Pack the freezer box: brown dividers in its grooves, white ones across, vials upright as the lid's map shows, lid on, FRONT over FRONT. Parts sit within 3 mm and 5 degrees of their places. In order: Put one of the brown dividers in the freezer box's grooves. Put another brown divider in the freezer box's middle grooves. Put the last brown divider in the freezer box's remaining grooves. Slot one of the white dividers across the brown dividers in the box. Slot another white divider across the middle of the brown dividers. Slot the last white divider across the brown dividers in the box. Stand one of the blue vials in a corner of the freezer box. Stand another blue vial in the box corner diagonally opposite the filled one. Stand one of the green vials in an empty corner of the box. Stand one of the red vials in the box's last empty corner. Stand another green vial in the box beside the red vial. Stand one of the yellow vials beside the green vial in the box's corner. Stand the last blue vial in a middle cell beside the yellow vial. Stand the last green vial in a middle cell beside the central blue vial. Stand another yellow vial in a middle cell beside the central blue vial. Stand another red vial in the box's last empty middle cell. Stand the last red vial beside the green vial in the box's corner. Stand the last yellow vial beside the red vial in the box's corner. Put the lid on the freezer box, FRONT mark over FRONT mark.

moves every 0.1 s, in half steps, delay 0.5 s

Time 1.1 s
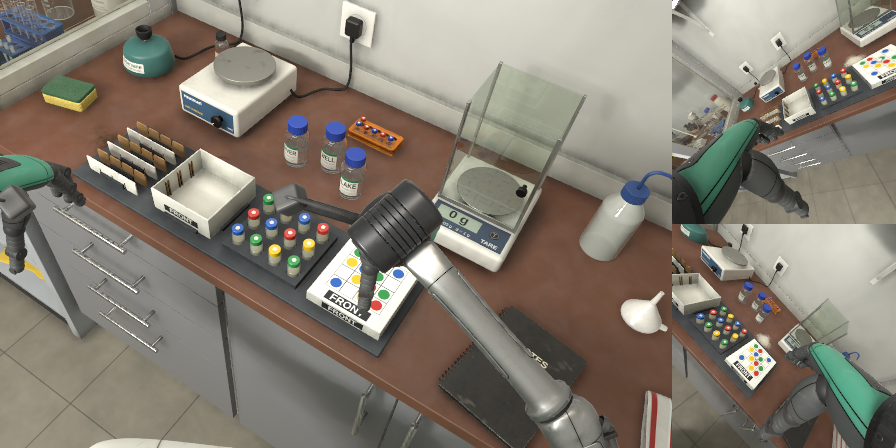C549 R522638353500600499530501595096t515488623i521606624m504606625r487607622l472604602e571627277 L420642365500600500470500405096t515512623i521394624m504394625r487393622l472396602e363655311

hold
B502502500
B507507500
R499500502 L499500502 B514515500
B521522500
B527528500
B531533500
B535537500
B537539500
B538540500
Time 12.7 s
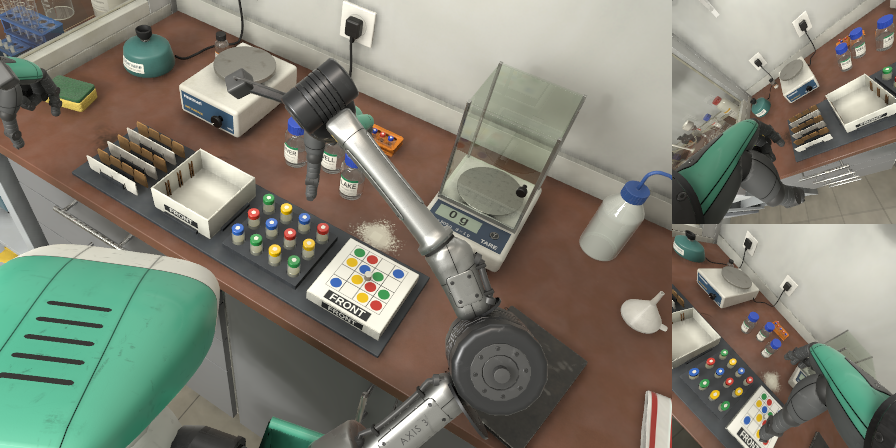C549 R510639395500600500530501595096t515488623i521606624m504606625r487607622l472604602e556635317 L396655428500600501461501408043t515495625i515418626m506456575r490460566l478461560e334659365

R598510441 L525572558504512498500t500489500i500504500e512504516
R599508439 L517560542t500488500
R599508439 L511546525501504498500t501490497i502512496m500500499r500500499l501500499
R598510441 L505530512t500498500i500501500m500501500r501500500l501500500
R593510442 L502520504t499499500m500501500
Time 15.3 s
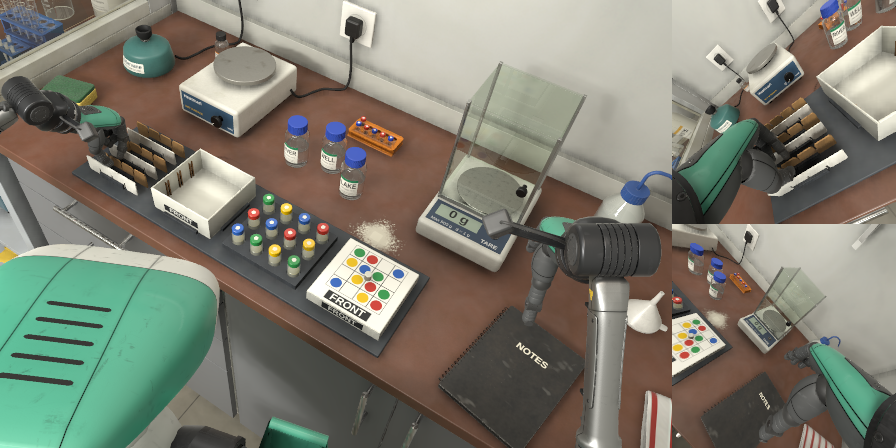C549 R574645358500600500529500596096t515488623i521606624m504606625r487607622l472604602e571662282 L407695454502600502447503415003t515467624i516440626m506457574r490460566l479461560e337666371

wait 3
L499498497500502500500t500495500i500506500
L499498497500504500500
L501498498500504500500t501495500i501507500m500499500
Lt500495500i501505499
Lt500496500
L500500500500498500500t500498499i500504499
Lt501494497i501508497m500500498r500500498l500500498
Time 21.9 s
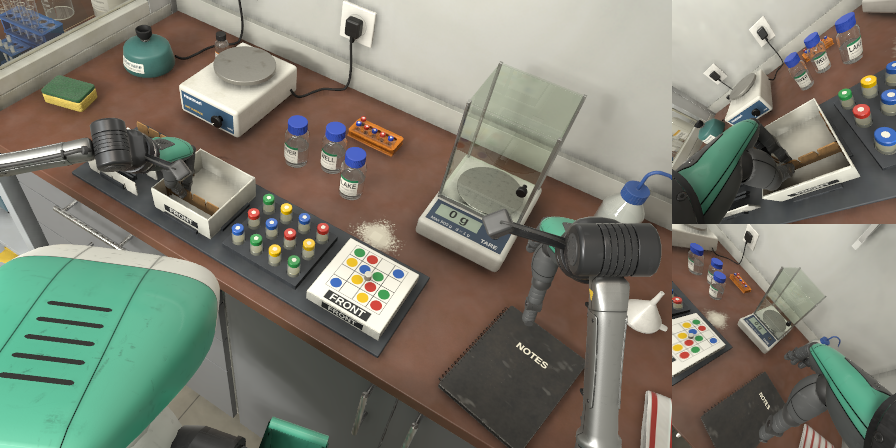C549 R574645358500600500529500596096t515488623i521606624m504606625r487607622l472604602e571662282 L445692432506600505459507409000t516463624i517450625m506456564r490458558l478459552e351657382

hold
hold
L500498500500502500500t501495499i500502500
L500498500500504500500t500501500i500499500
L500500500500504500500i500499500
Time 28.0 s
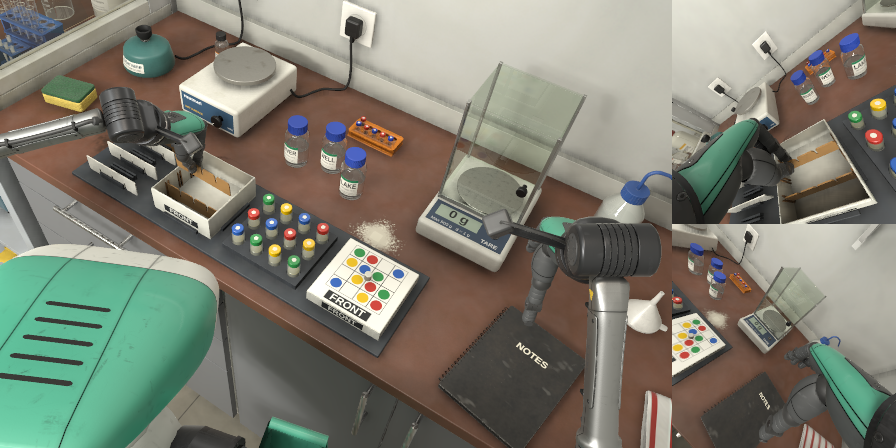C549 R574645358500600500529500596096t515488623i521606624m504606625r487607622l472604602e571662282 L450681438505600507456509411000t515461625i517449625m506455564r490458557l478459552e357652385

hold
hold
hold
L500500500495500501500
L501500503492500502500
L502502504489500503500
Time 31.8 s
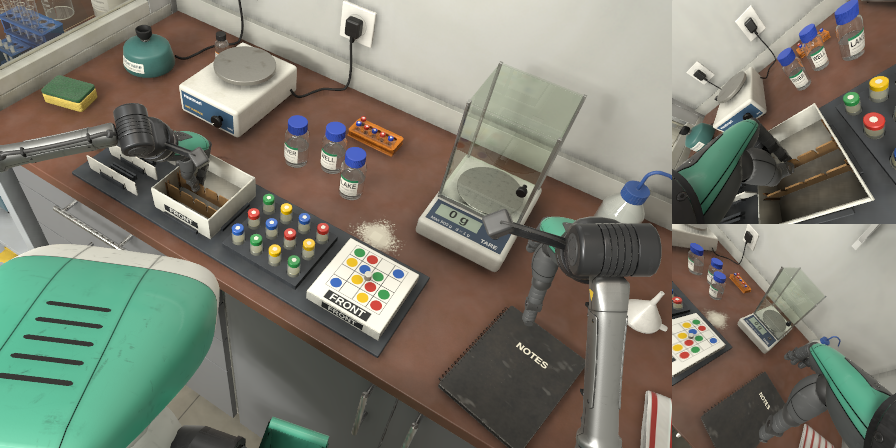C549 R574645358500600500529500596096t515488623i521606624m504606625r487607622l472604602e571662282 L450694439502600499457500410000t515461625i517449625m506455564r490458558l478459552e358655387

L499496497500504500500t500501500i499496501
L500492500500504500500t500502499i499496501
L500484500t500506499i498489500m500501504r500501502l500501502
L499474502m500500506r500502504
L491460511501502498500t500503500i499494499m500500504r500503504l501502503
L479450525t500499500m500500502r500502504l501502503
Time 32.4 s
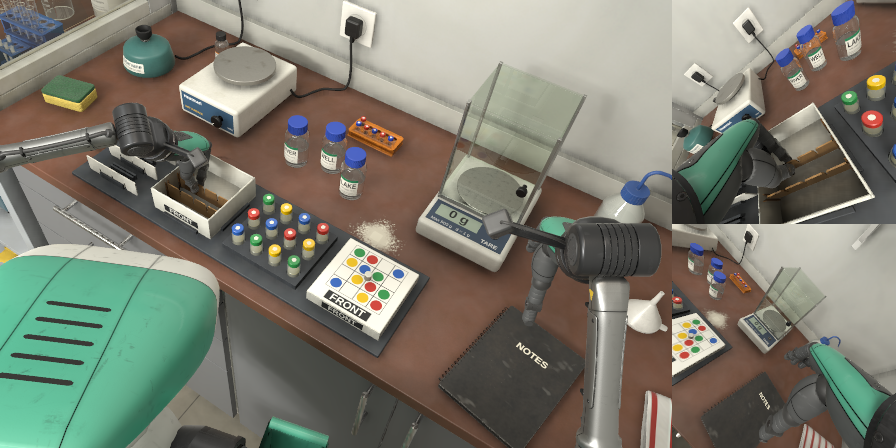C549 R574645358500600500529500596096t515488623i521606624m504606625r487607622l472604602e571662282 L450694439502600499454500411000t515464625i517448626m506455564r490458558l478459552e358656386

L461462549502502501500m500500502r500500502l501501503
L444480570502504501500r500500502l500501502e491502495
L435496582502504501500m500500502r500500502l500500502e490508497
L433498586503504499500i500501500m500500502r500500502e494508499
L435498585503504499500m500500502e501510505
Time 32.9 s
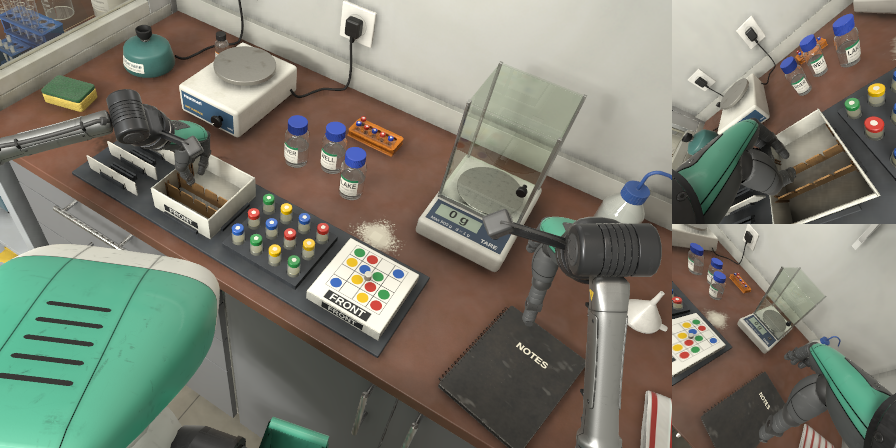C549 R574645358500600500529500596096t515488623i521606624m504606625r487607622l472604602e571662282 L448686441502600500452501412006t515469625i515439625m506456569r490461562l479461556e358654386

L437502582503504499500m500500502r500499501l500500501
L441518575504504500500
L450536564503504502500
L469544542
L487542518
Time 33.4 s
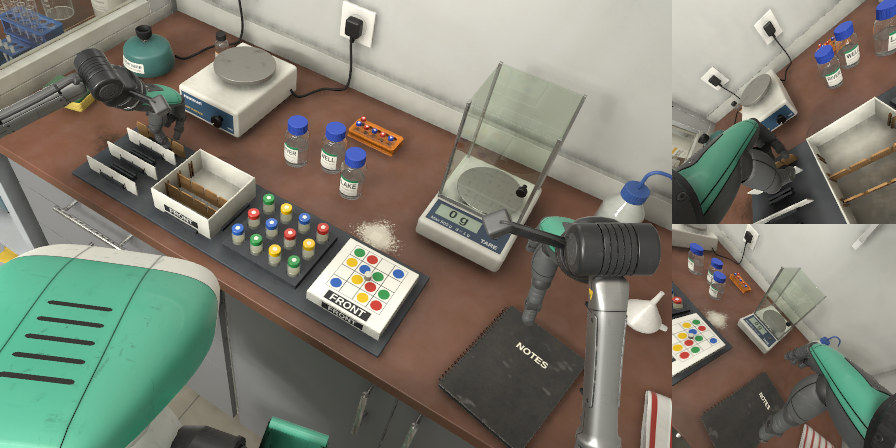C549 R574645358500600500529500596096t515488623i521606624m504606625r487607622l472604602e571662282 L433683460502600501449502414005t515467624i515439626m506456572r490461565l479461558e356655385

L496532502
L499520497
L501512498
hold
hold
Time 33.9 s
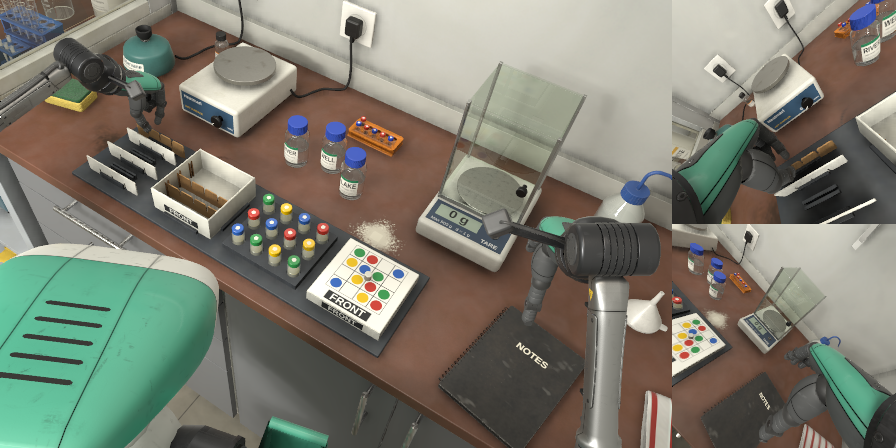C549 R574645358500600500529500596096t515488623i521606624m504606625r487607622l472604602e571662282 L421692475501600502447503415004t515467624i516440626m506456574r490460566l478461559e358661388

hold
hold
L498500499500502500500t500495500i500505500
L498500499500504500500
L498500499500504500500t500495500i501506500
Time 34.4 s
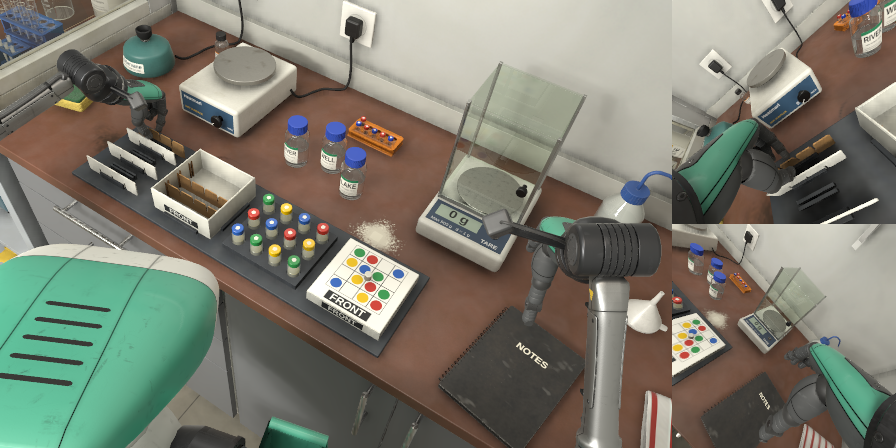C549 R574645358500600500529500596096t515488623i521606624m504606625r487607622l472604602e571662282 L421695475501600503447503415004t515467624i516440626m506456574r490460566l478461559e357662388

L500498500500504500500t500495500i501506500
Lt500495500
L500498500500498500500t500499499i500502499
L500500500500496500500t501495498i501506498m500501499r500500499l500499499
L500498500500496500500t501493497i501508497m500500497r500500497l501499497
L498492499
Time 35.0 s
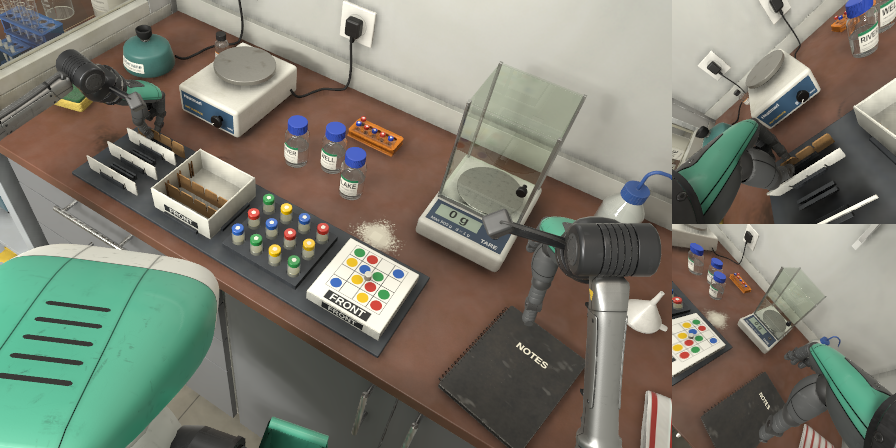C549 R574645358500600500529500596096t515488623i521606624m504606625r487607622l472604602e571662282 L421695475501600503445503416000t515462625i516445626m506456574r490460566l478461559e357662388

L499480497m500500497r500500497l501499497
L501456498m500500497r500500497e507480499
L505436496m500500497l500500498e512472500
L518428480500498500500m500500497r500500497l500500498e512468500
L536434465500494500500
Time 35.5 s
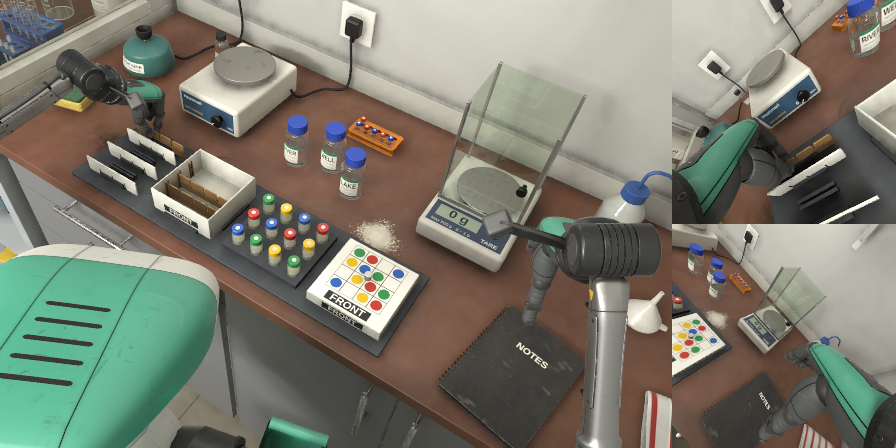C549 R574645358500600500529500596096t515488623i521606624m504606625r487607622l472604602e571662282 L421695475501600503446503416000t515461624i516447626m506456573r490460565l479461558e357662388

L557454448501492498500t501493498m500500497r500499498l500499498
L570484434500494500500
L576500428500494500500
L577500429500492500500r499499499e512482500
L575500430500492500500e518476501
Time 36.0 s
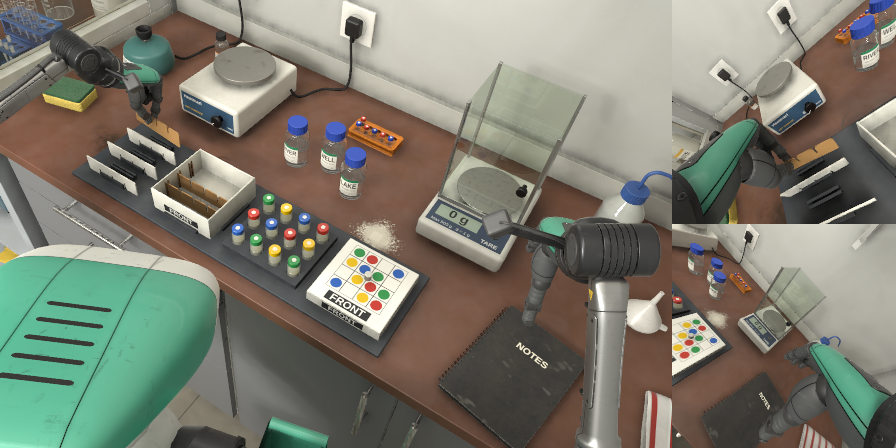C549 R574645358500600500529500596096t515488623i521606624m504606625r487607622l472604602e571662282 L423682473502600503447503415000t515460624i516448625m506456567r491460560l479460554e359656387

L571502432500494500500e523478504
L557504445500494500500
L541508461
L524510479
L511512488
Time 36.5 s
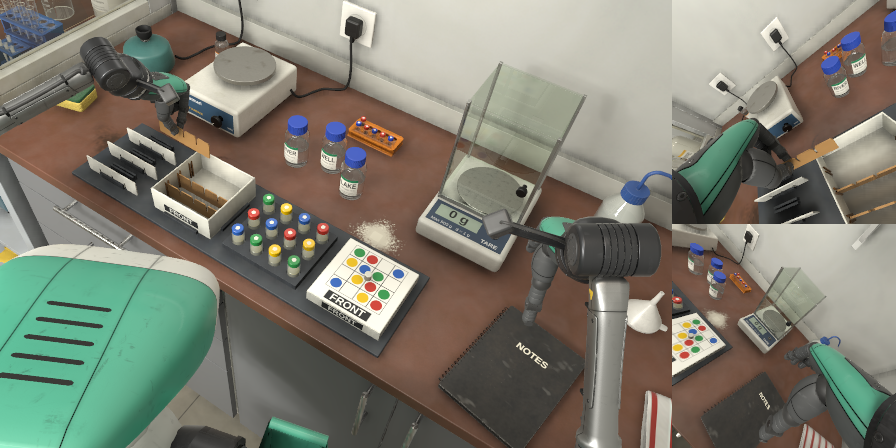C549 R574645358500600500529500596096t515488623i521606624m504606625r487607622l472604602e571662282 L442678456502600504453504412000t515460624i516448625m506456565r490458558l479459552e362651387

hold
L500504500
hold
hold
hold
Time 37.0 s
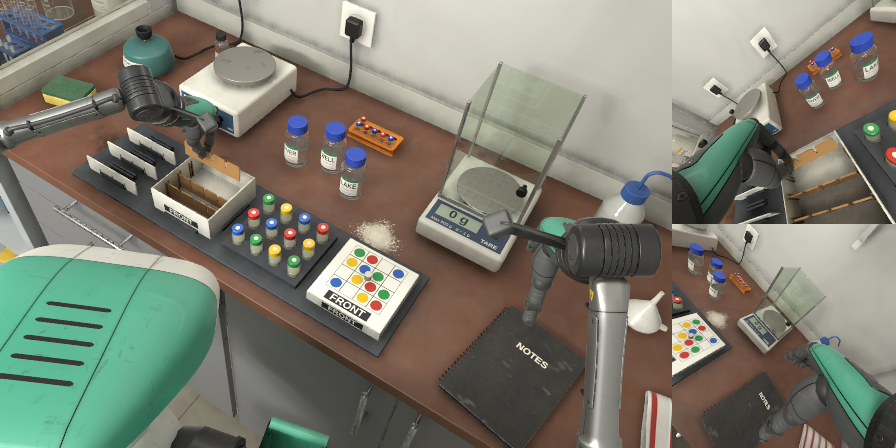C549 R574645358500600500529500596096t515488623i521606624m504606625r487607622l472604602e571662282 L454680445501600504456504410000t515460624i516448625m506456565r490458558l479459552e365650388

hold
L498498499501498498500
hold
L500500500500500500500
hold
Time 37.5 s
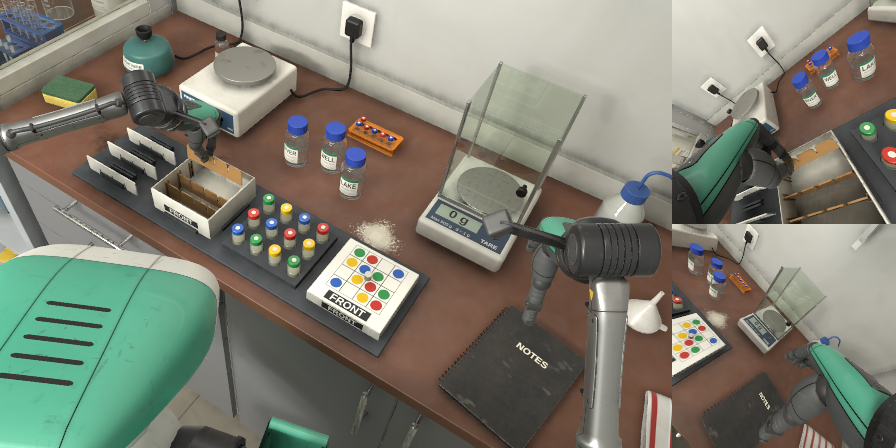C549 R574645358500600500529500596096t515488623i521606624m504606625r487607622l472604602e571662282 L454681445502600503456504410000t515460624i516448625m506456565r490458558l479459552e365650388

hold
hold
L498500499501502498500
L498502499503504495500
L500504500505504496500
L500502500505504496500
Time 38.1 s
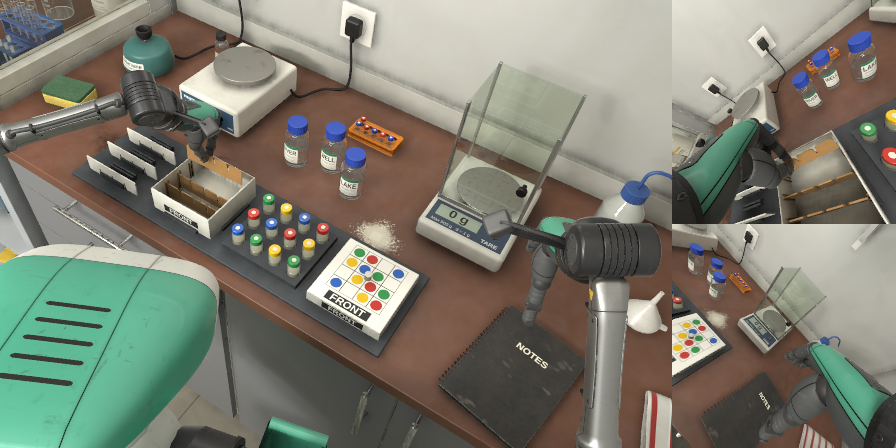C549 R574645358500600500529500596096t515488623i521606624m504606625r487607622l472604602e571662282 L454681445502600504457504410000t515460624i516448625m506456565r490458558l479459552e365650388

L500502500
L500504500
L501504498
L498506499
L498508499
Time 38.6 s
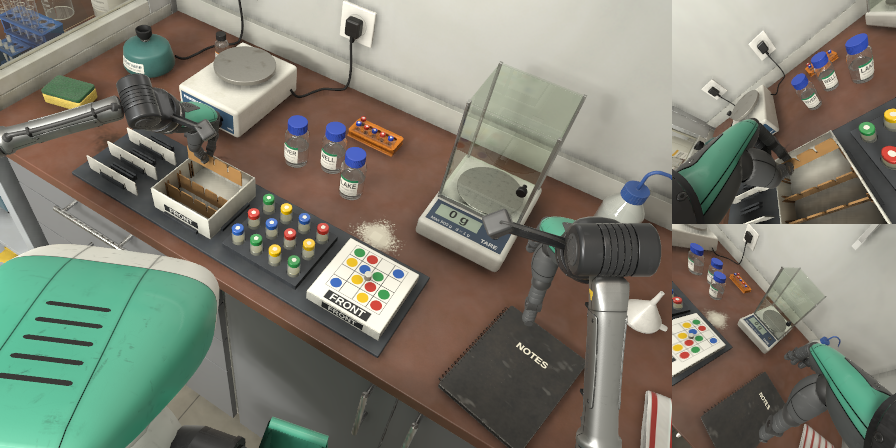C549 R574645358500600500529500596096t515488623i521606624m504606625r487607622l472604602e571662282 L454681445505600506454508411000t515460624i516448625m506456565r490458558l479459552e363651388

L500510500
L500510500
L500512500
L498510499
L498508499
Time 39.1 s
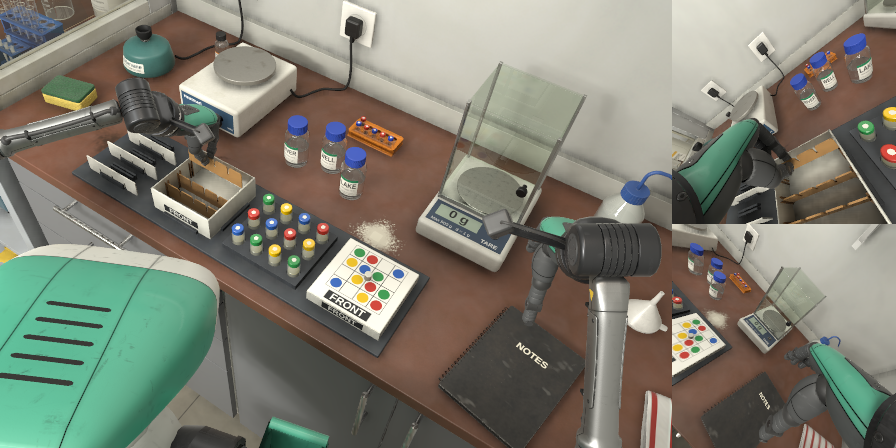C549 R574645358500600500529500596096t515488623i521606624m504606625r487607622l472604602e571662282 L454683445505600506454508412000t515460624i516448625m506456565r490458558l479459552e362652388

L500504500
hold
hold
hold
L498504499
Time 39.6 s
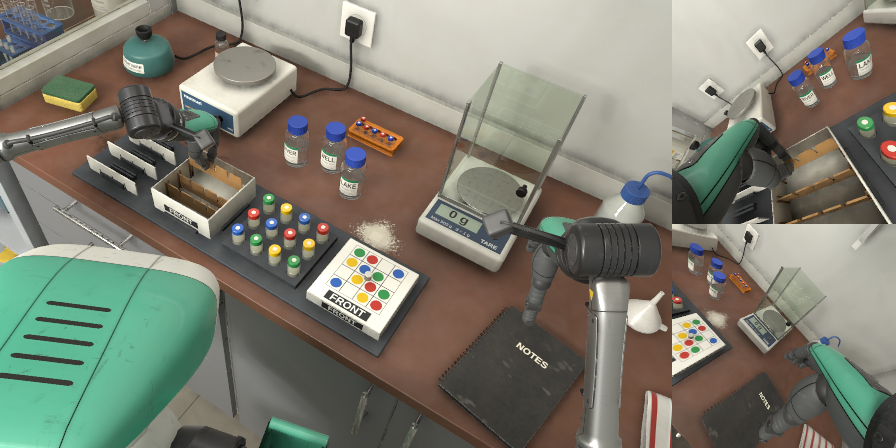C549 R574645358500600500529500596096t515488623i521606624m504606625r487607622l472604602e571662282 L454685445505600506454508412000t515460624i516448625m506456565r490458558l479459552e362653388

L499512497501500498500
L500518500
L500522500
L500522500
L500520500e497502498
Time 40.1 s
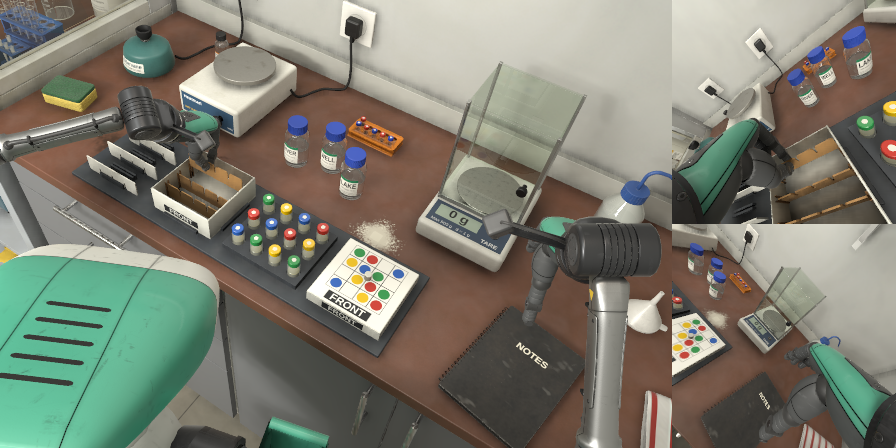C549 R574645358500600500529500596096t515488623i521606624m504606625r487607622l472604602e571662282 L454686445505600506454508412000t515460624i516448625m506456565r490458558l479459552e362653388

L500516500e497500498
L500512500
L500510500
L500506500
hold
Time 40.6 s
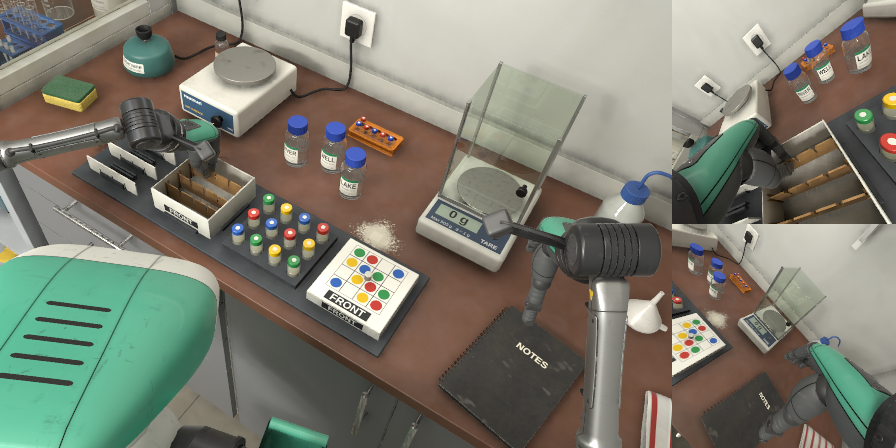C549 R574645358500600500529500596096t515488623i521606624m504606625r487607622l472604602e571662282 L454691445506600507454509412000t515460624i517448625m506456565r490458558l479459552e361655388

hold
hold
L500500500500502500500t501496499i501503499
Lt500501500i500500501
L498500499500504500500i500499500
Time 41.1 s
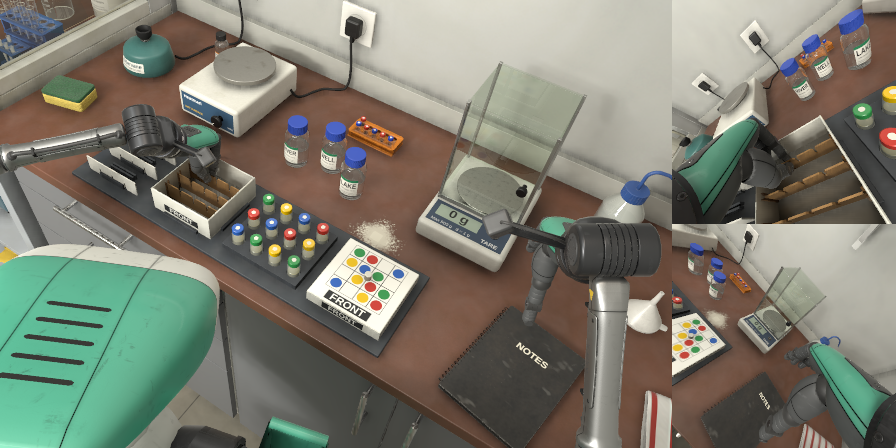C549 R574645358500600500529500596096t515488623i521606624m504606625r487607622l472604602e571662282 L454694445506600507454509412000t515460624i517448625m506456565r490458558l479459552e361656388

L498500499500504500500t500502500i500499500
L499498497500504500500t500502500i499498500
L499492497500504500500t500503500i499497500
L499484497t500504500i499494500m500500502r500500502l500501502
L496474500l500501504
L483458502m500501507r500501506l500501503
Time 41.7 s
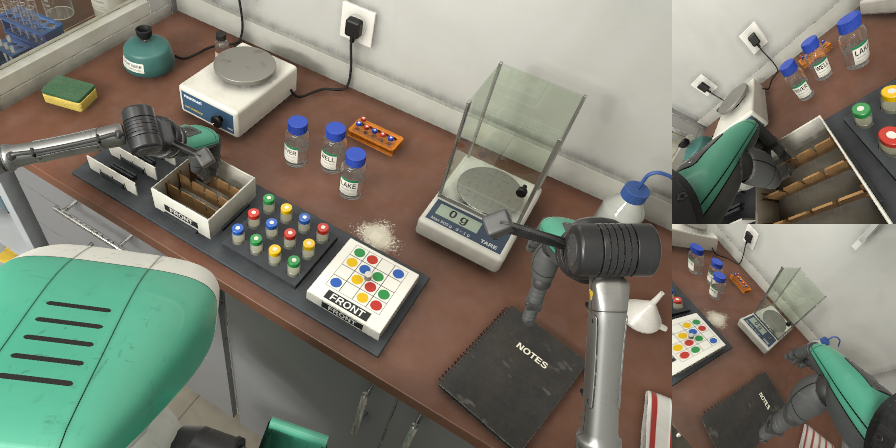C549 R574645358500600500529500596096t515488623i521606624m504606625r487607622l472604602e571662282 L454694445506600507453509412000t515462624i517447626m506456565r490458558l479459552e360656388

L462450502499502502500
L429462503m500500505r500501505l500500502
L402482506496502502500r500500502e440512464
L388496507496502502500m500500502r500500502e432518454
L386498506496504502500l501500502e435520452
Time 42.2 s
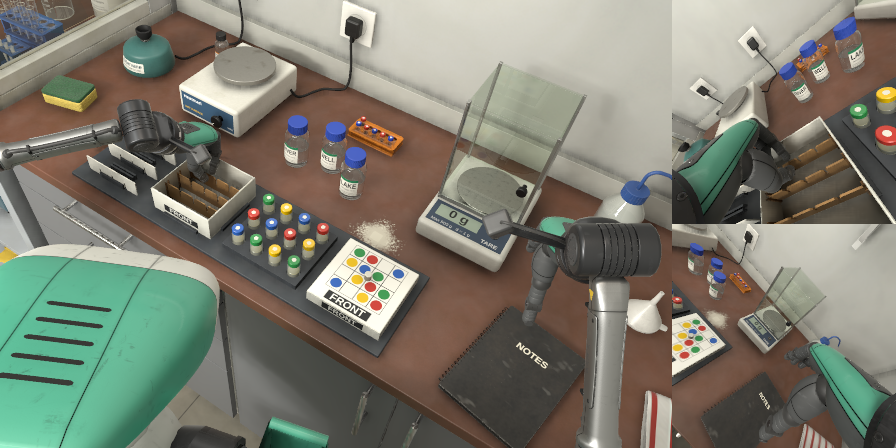C549 R574645358500600500529500596096t515488623i521606624m504606625r487607622l472604602e571662282 L453690445506600507450509414003t515466624i516441626m507456567r490458560l478460555e359655387

L388500507498504503500
L389502508498502503500
L397518508497502505500l500501501
L409534506
L443544502499502502500
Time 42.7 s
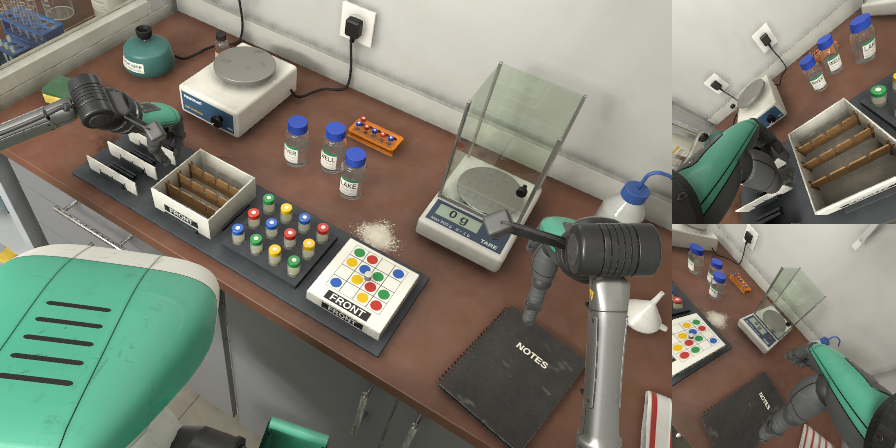C549 R574645358500600500529500596096t515488623i521606624m504606625r487607622l472604602e571662282 L431684446505600505449507414003t515467624i515440626m507457574r490460566l478460557e345658377

L477546501
L496534500
L500522500499500502500
L500510500
L500506500
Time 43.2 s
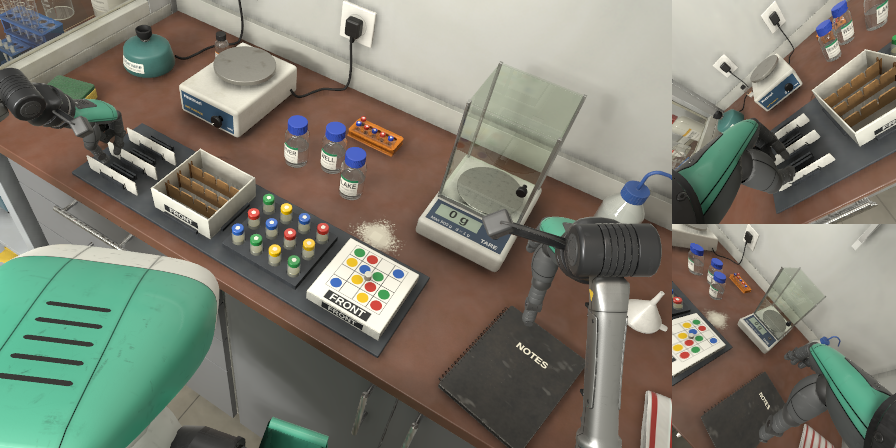C549 R574645358500600500529500596096t515488623i521606624m504606625r487607622l472604602e571662282 L407687448502600503447504415003t515467624i515440626m507457574r490460566l478461559e335665369

L500502500
hold
hold
L500498500500502500500t500495500i501506500
hold
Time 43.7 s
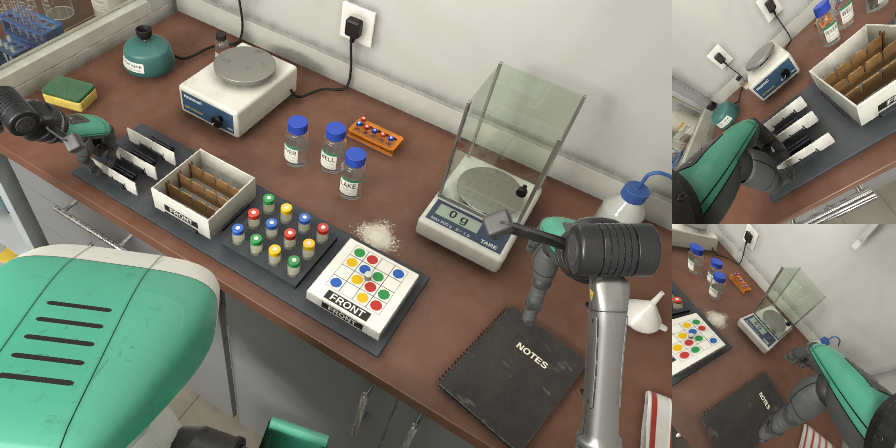C549 R574645358500600500529500596096t515488623i521606624m504606625r487607622l472604602e571662282 L404695448501600503446503416003t515467624i515440626m507457574r490460566l478461559e333667366

L502500501500504500500t500495500i501507500
Lt500495500i500505499
L500498500t500496500i500504499
L498498499500498500500t501498499i501504499
L498498499500496500500t501494497i501508497m500500498r500500498l501499499
Li502510497m500500497r500500497l501499497
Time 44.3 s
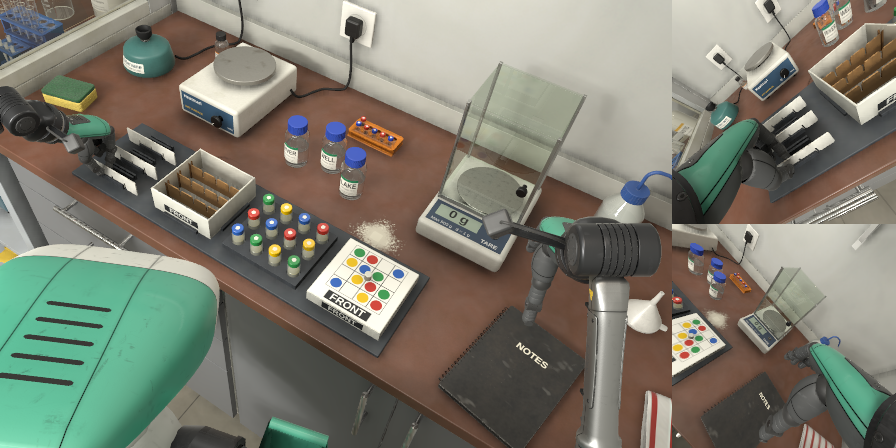C549 R574645358500600500529500596096t515488623i521606624m504606625r487607622l472604602e571662282 L404695448501600503445503416000t515462624i516445626m507457574r490460566l478461559e333667366

L500494500500498500500t500493497m500500497r500500497
L500486500m500500497r500500497l500500498
L501468498i501507497m500500497r500500497l500500498
L501452498500502500500t501492498m500500497r500500497l500500498
L506436497500514500500
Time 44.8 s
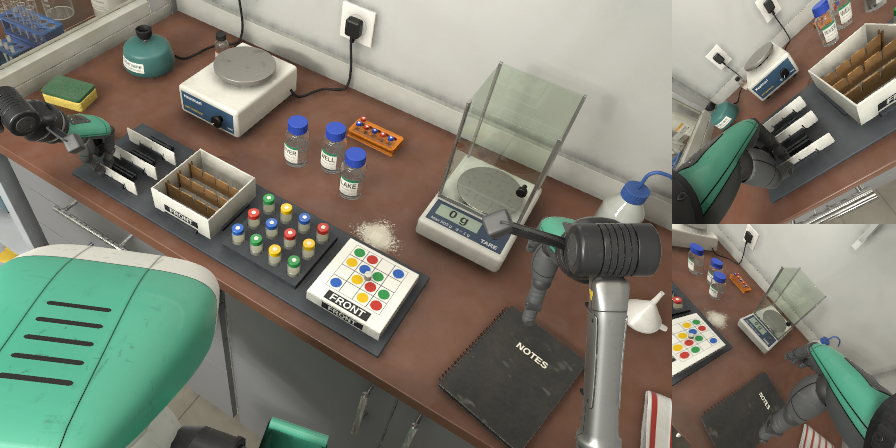C549 R574645358500600500529500596096t515488623i521606624m504606625r487607622l472604602e571662282 L404695448501600503446503416000t515461624i516448626m507457573r490460565l479461559e334667366

L515432497498528499500i501507498m500500497r500499497l501499498e520476518
L539448497499546497500e526470524
L559466494501560498500e533478535
L571484492501568498500i501508497m500499498r500499499l500499499e542484543
L576496492501570498500
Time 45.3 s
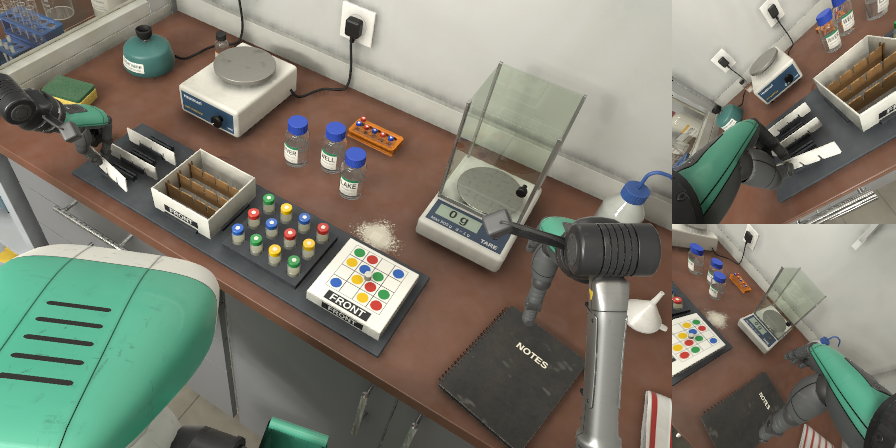C549 R574645358500600500529500596096t515488623i521606624m504606625r487607622l472604602e571662282 L404688448501600503445503416000t515461624i517448625m507457568r490460561l478460555e334666367

L576500492501570498500
L576500492499570497500
L576500492499570497500
L576500492501568498500
L576500492501568498500e596490546
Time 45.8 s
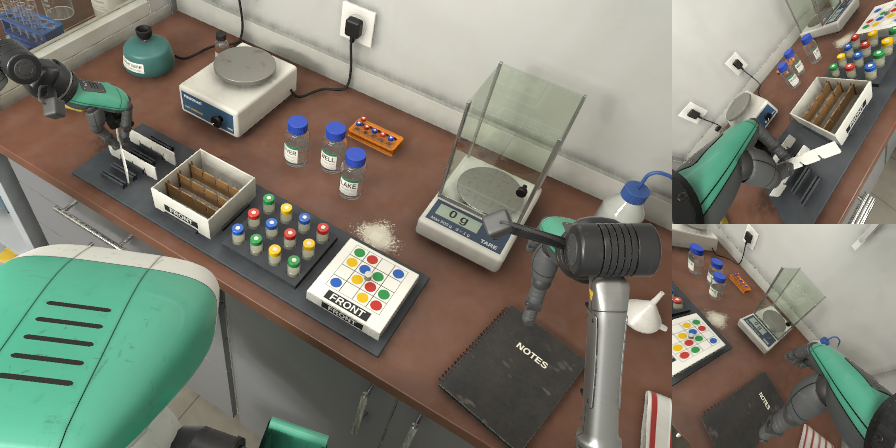C549 R574645358500600500529500596096t515488623i521606624m504606625r487607622l472604602e571662282 L417678447504600501413504451000t515461624i517448626m507456565r490458558l479459553e342660375

L573502493501566498500e605492542
L559504494501552498500e586496526
L540508495501536498500e564498518
L520508497501518498500
L508510498500506500500
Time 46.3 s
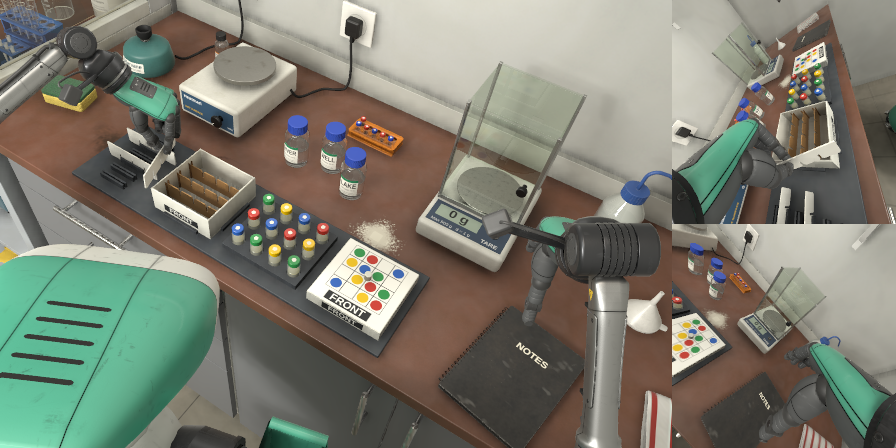C549 R574645358500600500529500596096t515488623i521606624m504606625r487607622l472604602e571662282 L437678445505600499401505511000t515461624i517448626m507456564r490458558l479458552e360659389

L502506501
L500504500
hold
hold
hold
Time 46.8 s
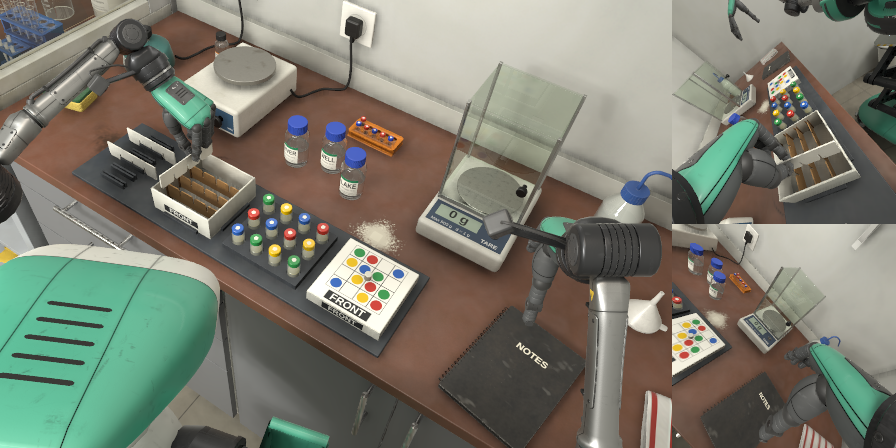C549 R574645358500600500529500596096t515488623i521606624m504606625r487607622l472604602e571662282 L448680444506600497411507545000t515461624i517448626m507456564r490458558l479458552e379658395

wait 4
L499498502499498497500
L499500502496494495500
L499500502494492494500
L499500502494492494500
L499500502494494494500
L497500501496494495500
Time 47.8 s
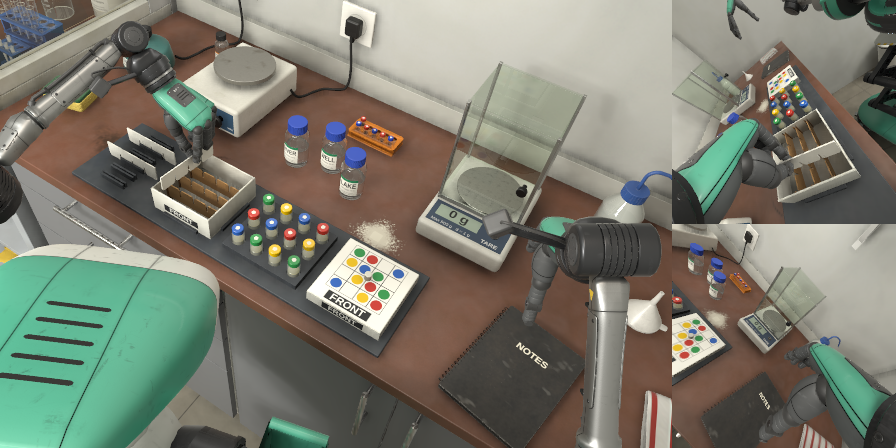C549 R574645358500600500529500596096t515488623i521606624m504606625r487607622l472604602e571662282 L448681444506600497411506545000t515461624i517448626m507456564r490458558l479458552e379658396

L497500501
hold
hold
hold
hold
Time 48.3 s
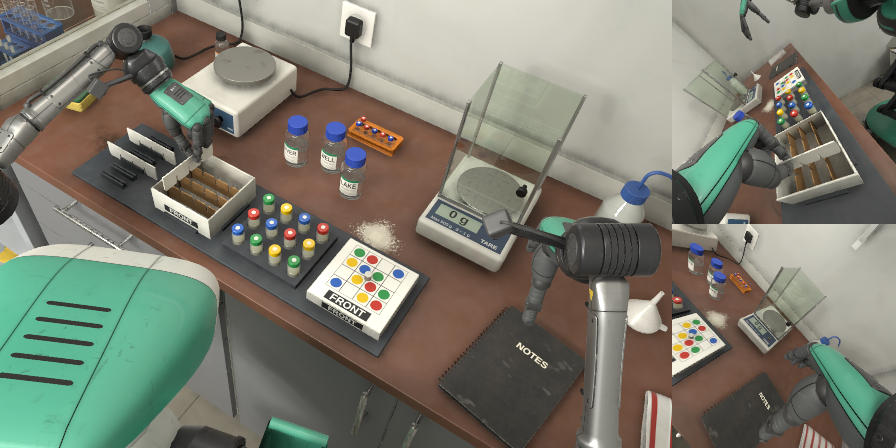C549 R574645358500600500529500596096t515488623i521606624m504606625r487607622l472604602e571662282 L449681444510599493409512539000t515461624i517448626m507456564r490458558l479458552e378660396

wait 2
L500500500t503493498i501507498
L500502500
hold
L500502500
L500504500
L501504498
L501506498
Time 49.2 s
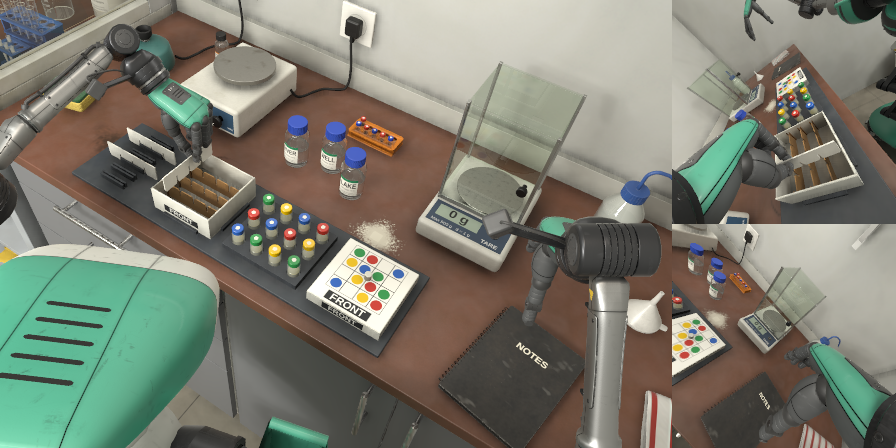C549 R574645358500600500529500596096t515488623i521606624m504606625r487607622l472604602e571662282 L448681444512599492408514537000t515460624i517448626m507456564r490458558l479458552e377660395

L500506500
L500510500
L500512500
L498516499
L498516499
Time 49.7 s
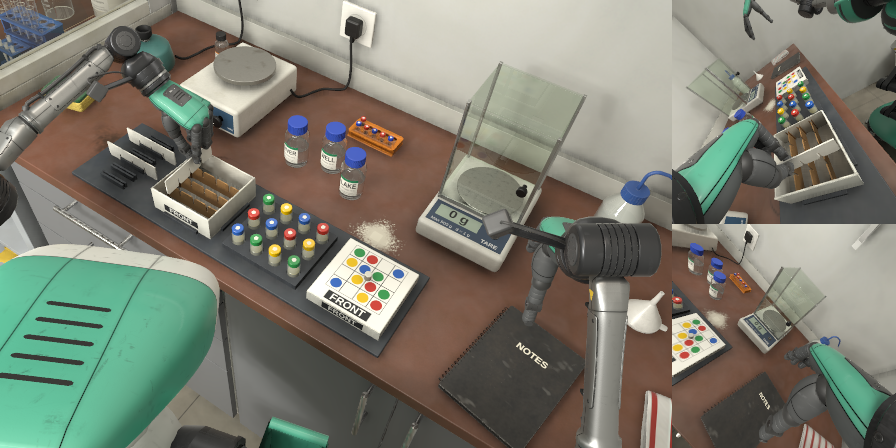C549 R574645358500600500529500596096t515488623i521606624m504606625r487607622l472604602e571662282 L449682444512599492408514537000t515461624i517448626m507456564r490458558l479458552e377661395

L500520500
L500522500
L500522500
L500520500
L500522500e496504500
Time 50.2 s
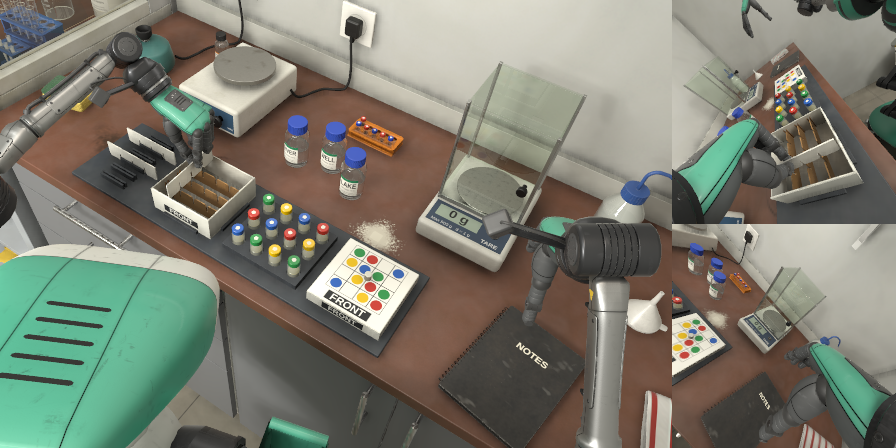C549 R574645358500600500529500596096t515488623i521606624m504606625r487607622l472604602e571662282 L449685444512599492408514537000t515461624i517448626m507456564r490458558l479458552e376662396

L500520500e496502500
L500514500
L498510499
hold
hold
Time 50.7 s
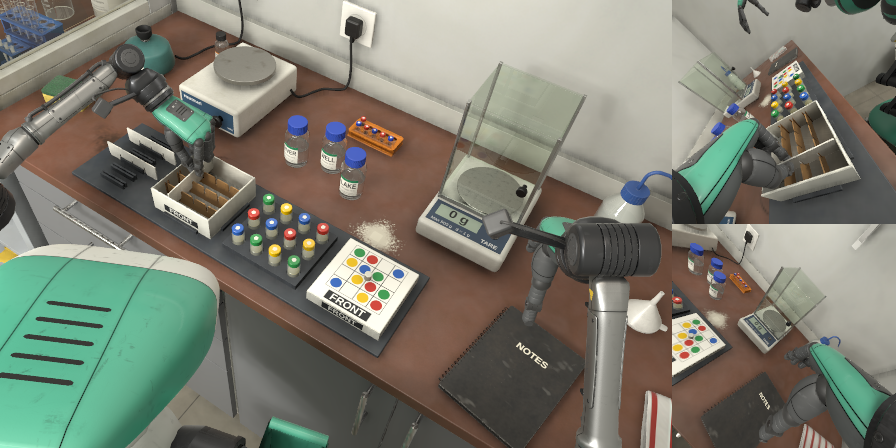C549 R574645358500600500529500596096t515488623i521606624m504606625r487607622l472604602e571662282 L449692444512599492408514537000t515461624i517448626m507456564r490458558l479458552e374665396

hold
L500500500498502499500t501496499i501503499
Lt500499500i500499500
L501498498500504500500t500501500
Lt500501500i499498501
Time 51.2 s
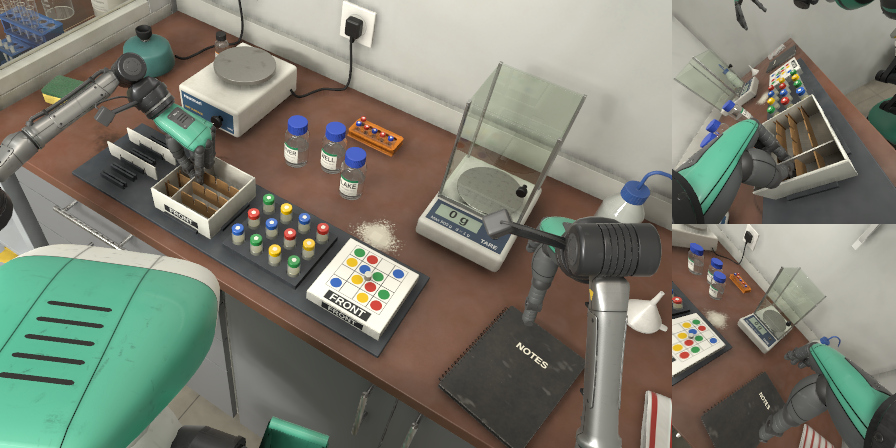C549 R574645358500600500529500596096t515488623i521606624m504606625r487607622l472604602e571662282 L448695444512599492408514537000t515461624i517448626m507456564r490458558l479458552e374666395

L503496499500504500500t500502499i499497500
L503494499500504500500t500502499i499496500
L501488498t500506500i499492500m500501504r500500502l500501502
L498478499500498500500t500504500m500501505l500500503
L496464500499488502500t500501500m500500503r500503504l500502505
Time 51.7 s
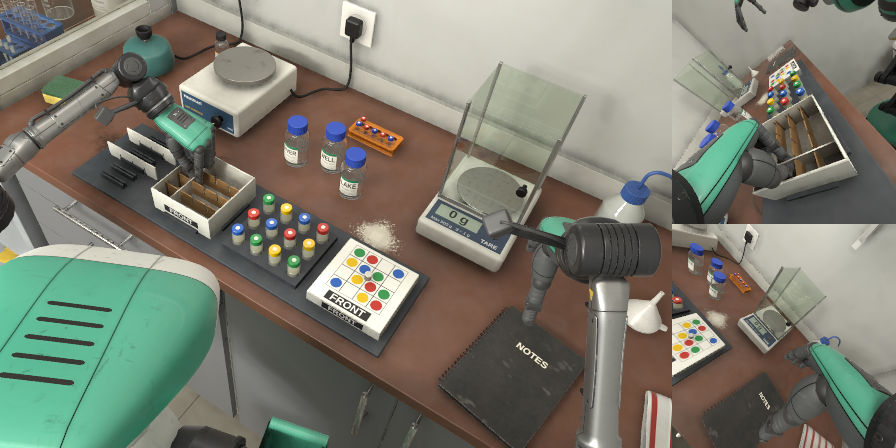C549 R574645358500600500529500596096t515488623i521606624m504606625r487607622l472604602e571662282 L449695444512599491409514539000t515462625i517448626m507456564r490458558l479458552e374666396

L486452504501472503500m500500502r500503504l500501503
L463458513500452504500m500500502
L439472523500436504500r500500502l500500502e415482463
L424486528500428504500m500500502
L421494529501426507500m500500502r500499501
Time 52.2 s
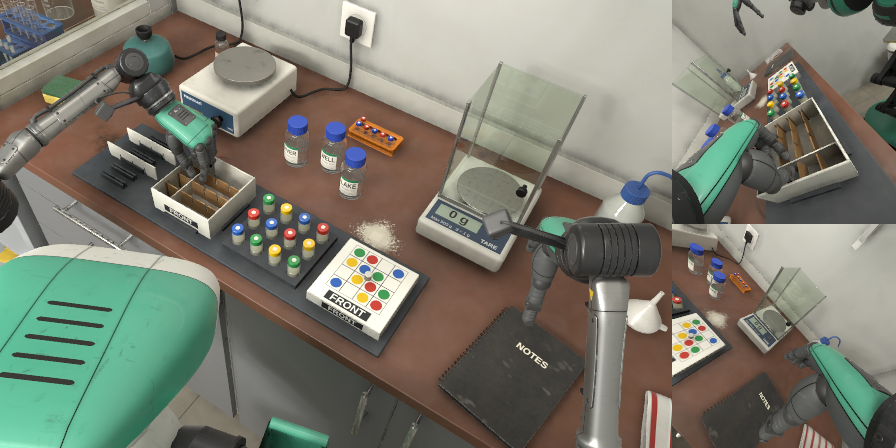C549 R574645358500600500529500596096t515488623i521606624m504606625r487607622l472604602e571662282 L449692444512599491410514540004t515468624i516441626m507457568r490458559l478459554e376665396

L424500528501426507500m499500502r500499501
L424500528501426507500m499500502r500499501l501501501
L423502530499426506500m500500502r500499502
L426508529501426507500e459498463
L438526524501428507500e467500470
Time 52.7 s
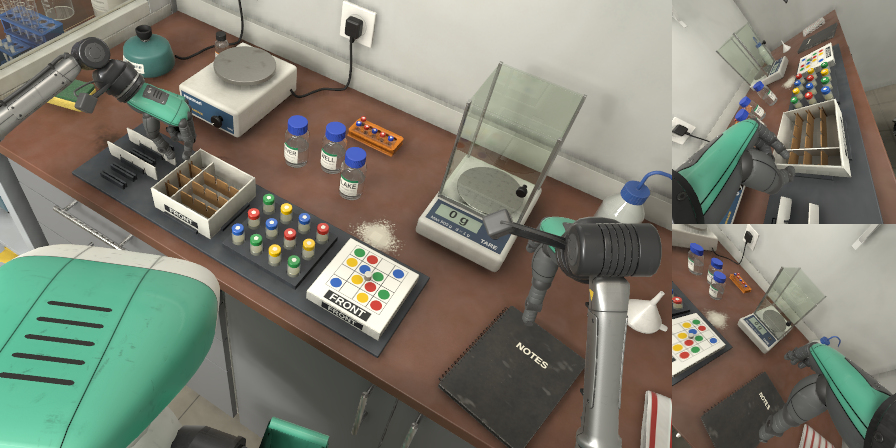C549 R574645358500600500529500596096t515488623i521606624m504606625r487607622l472604602e571662282 L438684448510599496401510497004t515467624i515439626m507457571r490461564l478460558e360661389

L452540519501434505500e474502476
L472544512501458503500
L490536506
L497530501499496502500
L500518500
